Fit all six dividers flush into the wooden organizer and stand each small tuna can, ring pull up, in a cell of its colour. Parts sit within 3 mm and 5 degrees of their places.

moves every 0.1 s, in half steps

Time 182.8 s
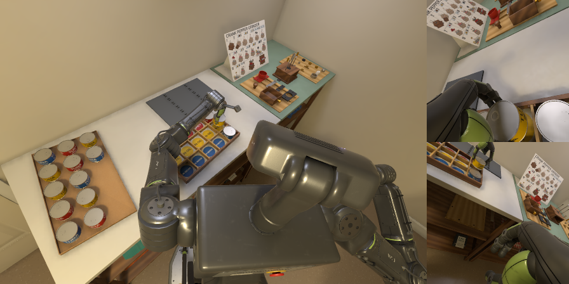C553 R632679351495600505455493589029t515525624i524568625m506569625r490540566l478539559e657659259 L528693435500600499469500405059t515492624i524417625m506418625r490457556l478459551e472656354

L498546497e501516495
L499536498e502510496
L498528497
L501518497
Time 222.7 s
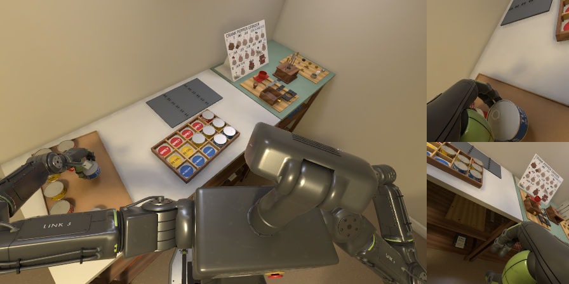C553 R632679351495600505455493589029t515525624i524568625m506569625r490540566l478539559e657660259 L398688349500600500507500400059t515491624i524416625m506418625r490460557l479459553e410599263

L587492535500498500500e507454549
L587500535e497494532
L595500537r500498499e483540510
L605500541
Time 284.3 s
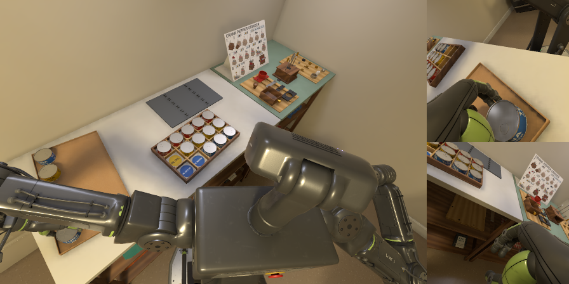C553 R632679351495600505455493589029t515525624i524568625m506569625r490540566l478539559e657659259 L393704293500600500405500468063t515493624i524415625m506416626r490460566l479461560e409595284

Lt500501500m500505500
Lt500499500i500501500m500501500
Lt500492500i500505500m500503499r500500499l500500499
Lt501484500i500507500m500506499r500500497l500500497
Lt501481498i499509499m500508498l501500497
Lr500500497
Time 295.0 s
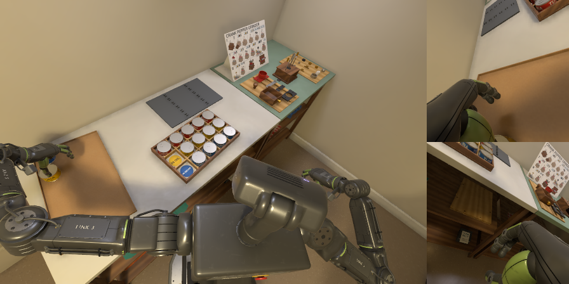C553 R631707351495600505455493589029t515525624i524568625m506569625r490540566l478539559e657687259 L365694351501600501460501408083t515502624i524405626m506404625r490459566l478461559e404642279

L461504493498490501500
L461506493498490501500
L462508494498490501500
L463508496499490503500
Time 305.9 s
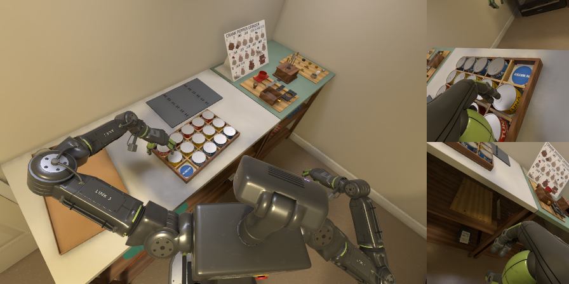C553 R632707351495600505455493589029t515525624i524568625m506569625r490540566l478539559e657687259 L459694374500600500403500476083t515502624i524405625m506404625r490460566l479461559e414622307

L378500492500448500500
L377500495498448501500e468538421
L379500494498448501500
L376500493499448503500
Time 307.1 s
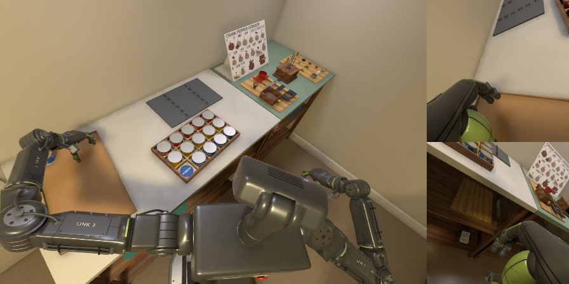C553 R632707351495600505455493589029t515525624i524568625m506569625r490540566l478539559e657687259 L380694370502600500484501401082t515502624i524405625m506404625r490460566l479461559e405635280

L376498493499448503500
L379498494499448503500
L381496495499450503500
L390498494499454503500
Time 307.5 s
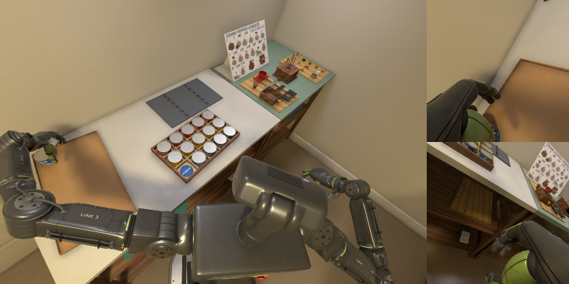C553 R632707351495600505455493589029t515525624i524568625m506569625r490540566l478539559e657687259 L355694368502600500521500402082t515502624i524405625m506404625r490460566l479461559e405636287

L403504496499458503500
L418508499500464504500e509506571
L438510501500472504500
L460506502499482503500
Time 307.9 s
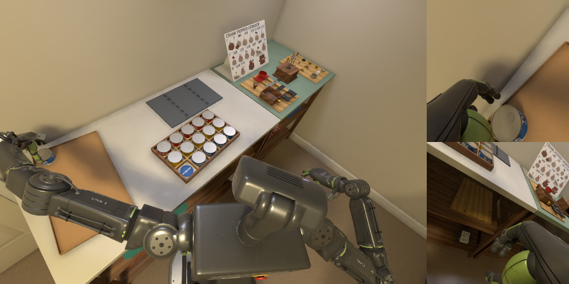C553 R632707351495600505455493589029t515525624i524568625m506569625r490540566l478539559e657687259 L339696367501600500544500410082t515502624i524405625m506404625r490460566l479461559e407638300

L482504501
hold
hold
hold
L501498502
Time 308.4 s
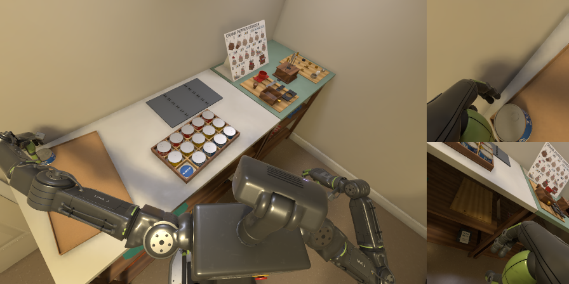C553 R632707351495600505455493589029t515525624i524568625m506569625r490540566l478539559e657687259 L337697367501600500545500411082t515502624i524405625m506404625r490460566l479461559e408640304

Lt500496500i500504500m500504500
L504510502t500495500i500505500m500505500
L505524501t500495500i500505500m500505500
L503530501t500495500i500505500m500505500
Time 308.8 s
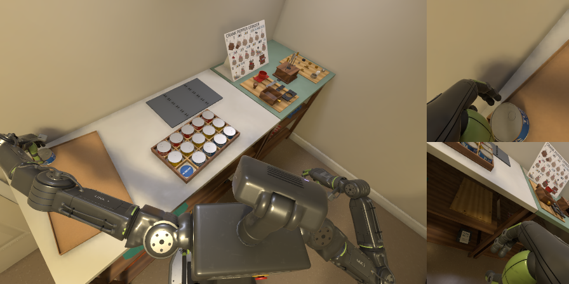C553 R632707351495600505455493589029t515525624i524568625m506569625r490540566l478539559e657687259 L338700367501600500545500411072t515497624i524410625m506409625r490460566l479461559e408641304

L500524500t500495500i500505500m500505500
L500512500t500495500i500505500m500505500
L503502501t500495500i500505500m500505500
Lt500496500i500505500m500505500
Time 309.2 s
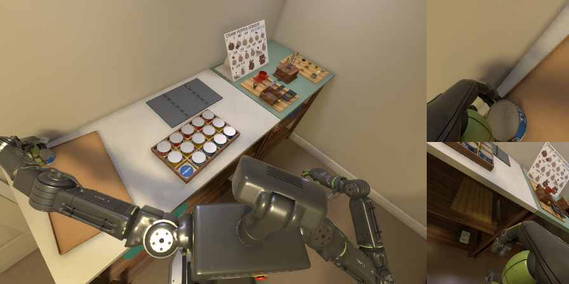C553 R632707351495600505455493589029t515525624i524568625m506569625r490540566l478539559e657687259 L338703367501600500545500411062t515492624i524415625m506415625r490460566l479461559e407642304

Lt500501500i499500500m500505500
Lt500499500i500501500m500501500
Lt500491500i499504500m500502500r500500499l500500499
Lt501483499i500507500m500505499r500500497l500500497
Lt501480499i499509500m500507499l501500497
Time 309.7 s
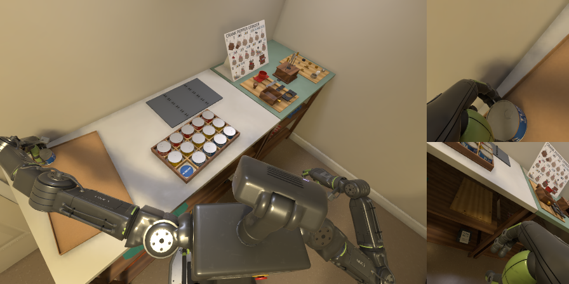C553 R632707351495600505455493589029t515525624i524568625m506569625r490540566l478539559e657687259 L338703367501600500545500411060t515491624i524415625m506417625r490460564l479461558e407642304

Lt501482498m500508498r500500497
Lt501482498i499511499m500509498r500500497l501499498
Ll500500498
Lr500500497l500500498
Lr500500497l500500498
L505494504
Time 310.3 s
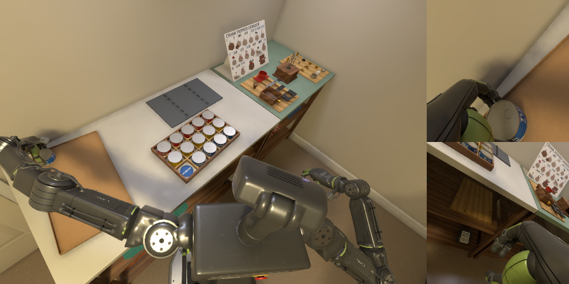C553 R632707351495600505455493589029t515525624i524568625m506569625r490540566l478539559e657687259 L338703367501600500545500411059t515491624i524416625m506417625r490460560l479460554e407642304

Lr500499498l500499498
hold
hold
L505482501r500499499l500499499
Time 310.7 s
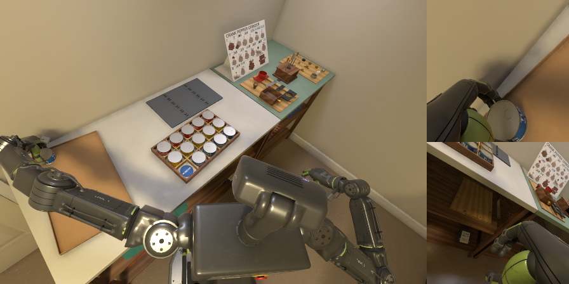C553 R632707351495600505455493589029t515525624i524568625m506569625r490540566l478539559e657687259 L338703368501600500545500411059t515491624i524416625m506417625r490459558l478459552e407642304

L510468501
L522456501
L535452501m500508499r499499499l500499499
L548448502500502500500e508438458
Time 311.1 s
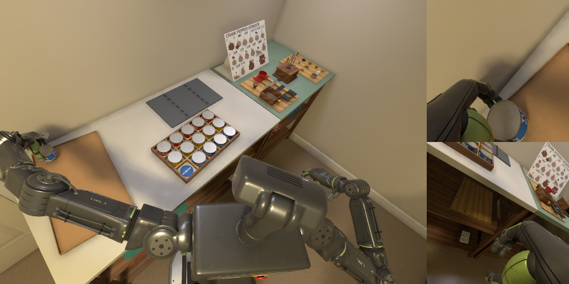C553 R632707351495600505455493589029t515525624i524568625m506569625r490540566l478539559e657687259 L342695368500600500545500411059t515491624i524416625m506418625r490459557l478458551e407634298

L568452502500512500500e516426460
L585456499500520500500e522424457
L600468498500530500500
L616484497500542500500
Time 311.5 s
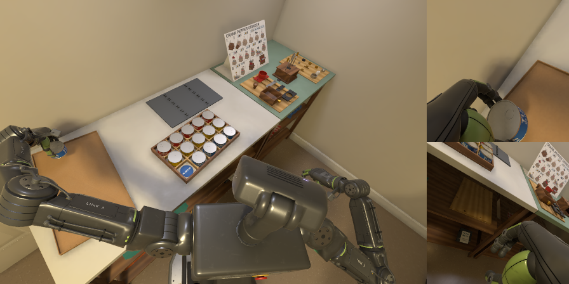C553 R632707351495600505455493589029t515525624i524568625m506569625r490540566l478539559e657687259 L359687367500600500532501405059t515491624i524416625m506418625r490458556l478458551e411619288

L624496498499550498500
L626498499499554498500
L627498500499554498500
L627496500499552498500
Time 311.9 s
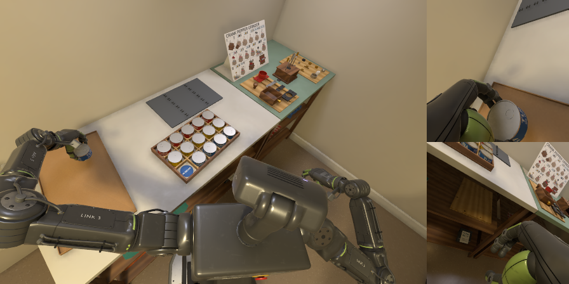C553 R632707351495600505455493589029t515525624i524568625m506569625r490540566l478539559e657687259 L385687366500600500496500400059t515491624i524416625m506418625r490458556l478458551e413615279

L628496502499554498500e498506476
L627496500500554500500e492516482
L627498500500554500500
L627498500499552498500
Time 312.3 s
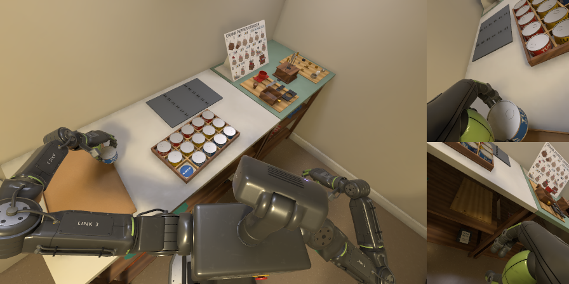C553 R632707351495600505455493589029t515525624i524568625m506569625r490540566l478539559e657687259 L412686365499600500458500409059t515491624i524416625m506418625r490458556l478458551e412617275

L627500500499552498500
L627498500501554497500
L625498500501552497500
L627498500501552497500
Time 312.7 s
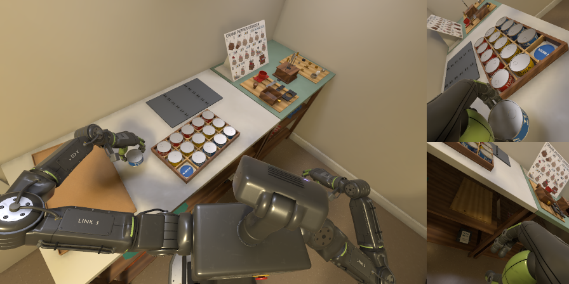C553 R632707351495600505455493589029t515525624i524568625m506569625r490540566l478539559e657687259 L439687365499600500427500432058t515490624i524416625m506419625r490458556l478458551e411618280

L625500500499552498500
L625500500499552498500
L627498500501552497500
L627498500501552497500
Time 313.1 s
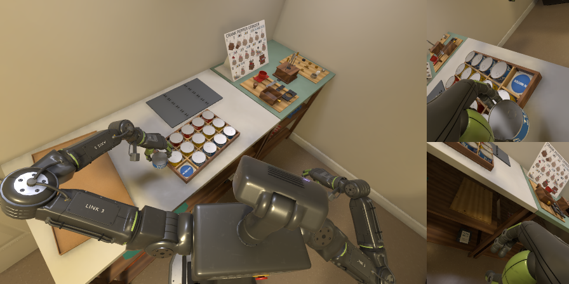C553 R632707351495600505455493589029t515525624i524568625m506569625r490540566l478539559e657687259 L466687364499600500406499465058t515490624i524416625m506419625r490458556l478458551e414615294

L617502499501548497500
L604508500501544497500e535494584
L582512501501534497500
L558512501501524497500
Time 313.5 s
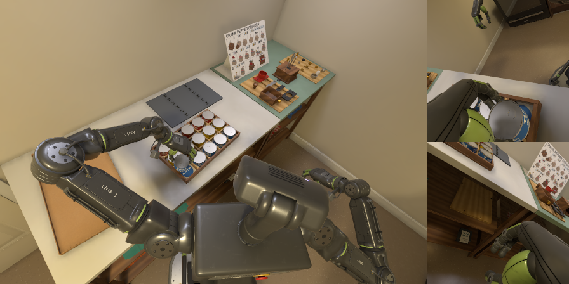C553 R632707351495600505455493589029t515525624i524568625m506569625r490540566l478539559e657687259 L488689363499600500400499496058t515490624i524416625m506419625r490458556l478458551e422612311

L533508502501514497500
L513502502
hold
L498498501501500497500
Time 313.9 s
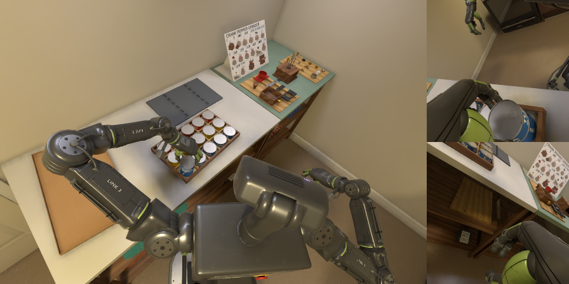C553 R632707351495600505455493589029t515525624i524568625m506569625r490540566l478539559e657687259 L493690363499600500400499502058t515490624i524416625m506419625r490458556l478458551e424612316

hold
hold
L498498501497500499500
L497498502495500499500
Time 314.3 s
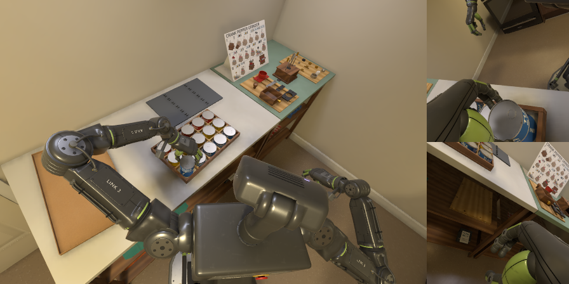C553 R632707351495600505455493589029t515525624i524568625m506569625r490540566l478539559e657687259 L493690363501600500400501502058t515490624i524416625m506419625r490458556l478458551e424612316

L496500505490500499500
L496500505489500497500
L496500505489500497500
L497500502492500498500
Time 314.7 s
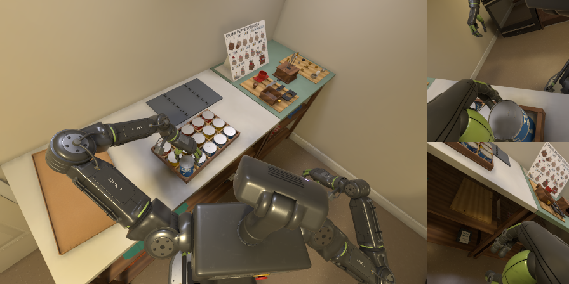C553 R632707351495600505455493589029t515525624i524568625m506569625r490540566l478539559e657687259 L492690364502600493400502502058t515490624i524416625m506419625r490458556l478458551e424614318

L497500502
hold
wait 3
L499498498
L496498498
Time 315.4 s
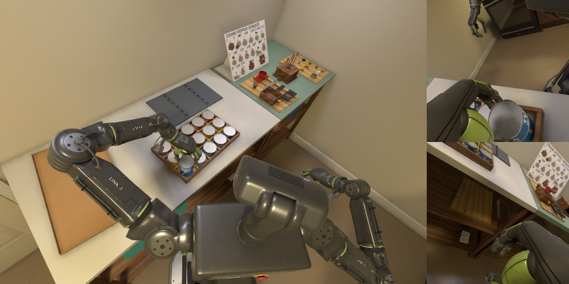C553 R632707351495600505455493589029t515525624i524568625m506569625r490540566l478539559e657687259 L492690364502600491400503502058t515490624i524416625m506419625r490458556l478458551e425614319

L496500498
hold
hold
hold
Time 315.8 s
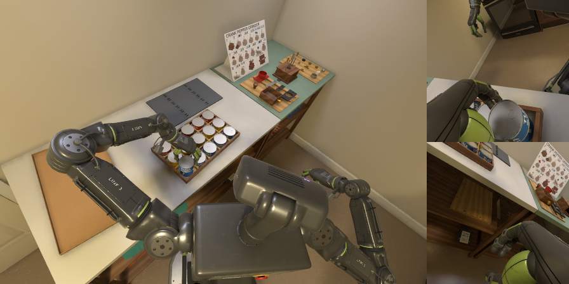C553 R632707351495600505455493589029t515525624i524568625m506569625r490540566l478539559e657687259 L492690364502600491400503502058t515490624i524416625m506419625r490458556l478458551e424614318

L502518499
L503540501
L503546501
L500538500
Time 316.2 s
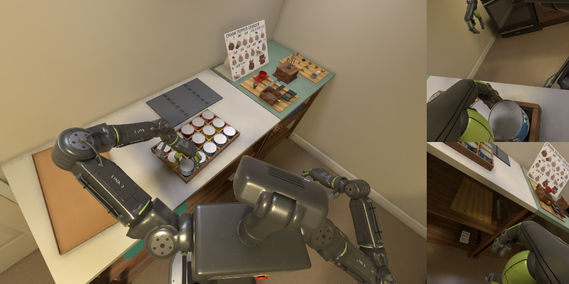C553 R632707351495600505455493589029t515525624i524568625m506569625r490540566l478539559e657687259 L492698364502600491400503502058t515490624i524416625m506419625r490458556l478458551e425616321

L499528498
L498520501
L498510501
hold
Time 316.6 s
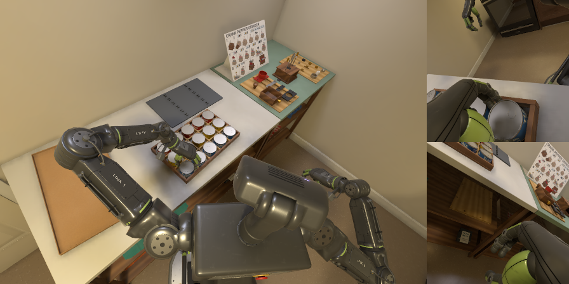C553 R632707351495600505455493589029t515525624i524568625m506569625r490540566l478539559e657687259 L492702364502600491400503502058t515490624i524416625m506419625r490458556l478458551e425618323

hold
Lt500491500i499505500m500503500
Lt501500500i500501500m500501500
Lt500502500i500498500m500498500
Lt500504500i500496500m500496500
Lt500510500i500490500m500487500r500501502l500501501
L499500498t500511500i500489500m500487500r501503503l501502504
Lt500507500i500494500r500501506l500501503
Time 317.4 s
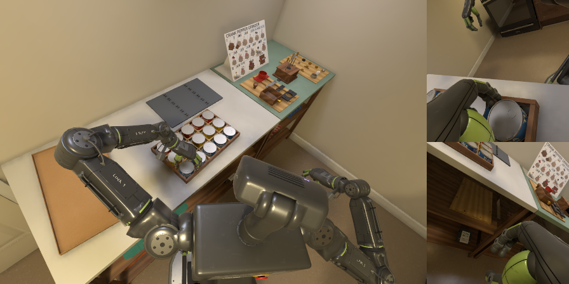C553 R632707351495600505455493589029t515525624i524568625m506569625r490540566l478539559e657687259 L492702364502600491400503502078t515500625i524406625m506408625r490459558l478459552e425618323

Ll501502505
L498488501t500499500m501500500r500500504l500500503
L498470501r500500502l500500503e496494489
L490450503500494500500r500500502l500500502
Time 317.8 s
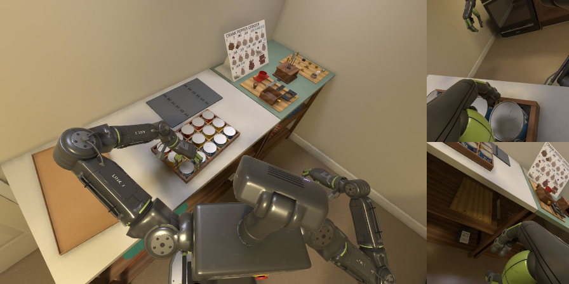C553 R632707351495600505455493589029t515525624i524568625m506569625r490540566l478539559e657687259 L492699364503600491400503502082t515502624i524404625m506405625r490460563l478460557e424618322

L476432507501486502500r500500502
L456428512501472502500r500500502
L437438518504458502500r500500502l501500501
L423448523504452502500
